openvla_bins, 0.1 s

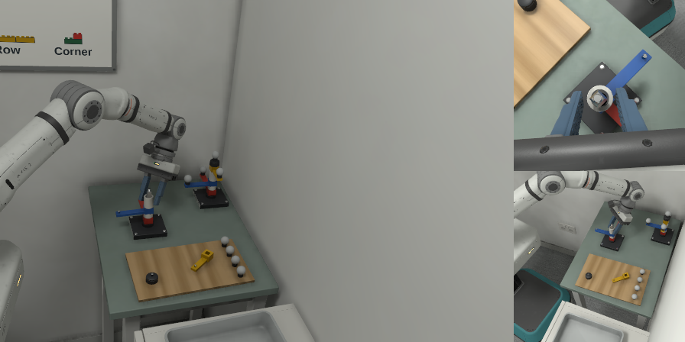R -316 83 1524, -29 96 0, -93 -28 23, 38. Camera 968, 14 -86 -49

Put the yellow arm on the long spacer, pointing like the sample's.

131 119 127 128 128 128 88
